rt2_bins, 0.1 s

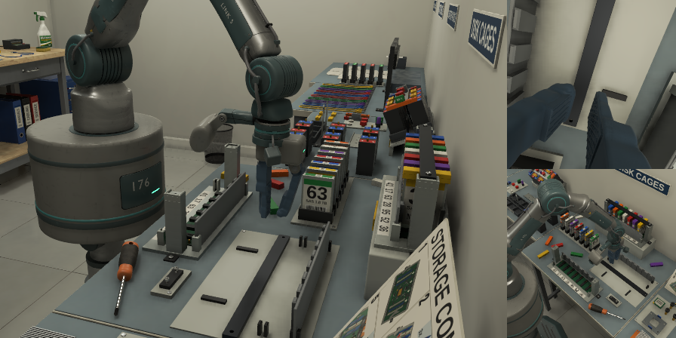R 591 -100 956, -1 0 -100, -96 -27 1, 18. Base. Camera 1017 -831 1343, -50 79 -34, 84 54 2

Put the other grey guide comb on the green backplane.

0 147 119 128 128 128 128 203 128 128 128
